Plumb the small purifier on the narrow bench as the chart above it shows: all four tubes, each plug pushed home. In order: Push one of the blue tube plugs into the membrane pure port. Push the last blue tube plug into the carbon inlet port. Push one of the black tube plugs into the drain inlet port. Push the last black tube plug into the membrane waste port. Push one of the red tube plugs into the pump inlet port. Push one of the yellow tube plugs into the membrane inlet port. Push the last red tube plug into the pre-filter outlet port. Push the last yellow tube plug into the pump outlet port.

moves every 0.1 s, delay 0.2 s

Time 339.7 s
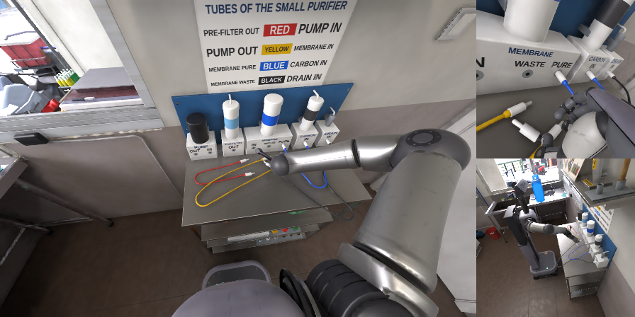C552 R539642351475593528574499568014t514520591i514558592m505536562r492534556e581554291 E492552

hold
R497505500
R495511500500501500500e497509506
R493518501
R493522502
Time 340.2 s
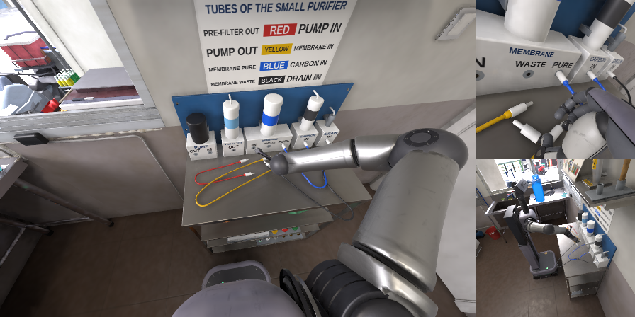C552 R538644352475593528574500567014t514520591i514558592m505536562r492534556e580555292 E492552

R493521503
R494518503
R496512502
R498508501
hold
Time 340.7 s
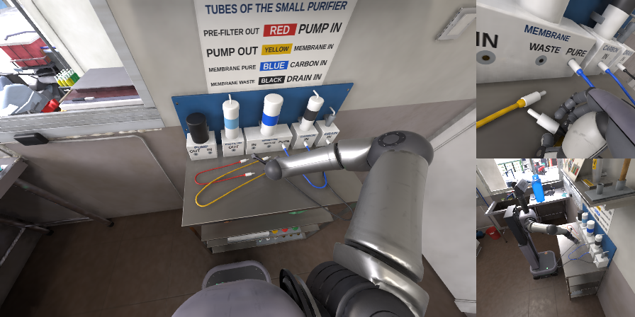C552 R536652353476593528574500567014t514520591i514558592m505536562r492534556e576561297 E492552

hold
hold
Rt501504500i501496500
R498502500t501505500i501495500
Ri501495500
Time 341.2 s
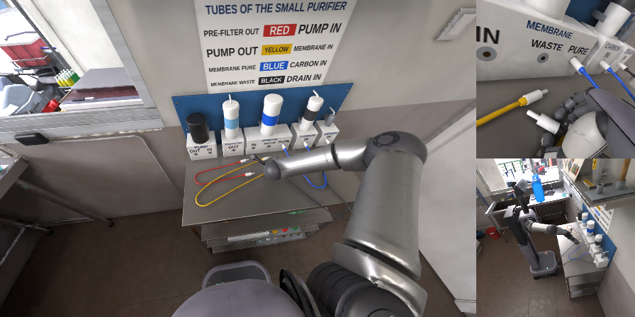C552 R536653354476593528574499567014t514520591i514558592m505536562r492534555e575561297 E492552

Rt500503500i500495500
Ri500495500
Rt500502500i501495500
Rt500502500i501495500
R499502500500500501500t500502498i501496498
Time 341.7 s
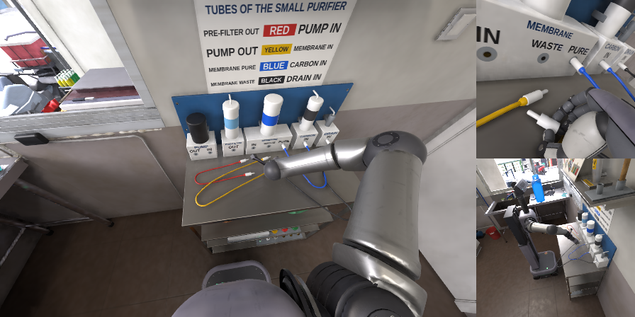C552 R536653354476593528574499567005t515526591i515550592m505536562r492534556e575561297 E492552

Rt501510495i502489494m500500498r500500498
Rt502517491i503484489m500500497
Rt502518490i503483488r500500497
Rm500500497
Ri503484489r500500498
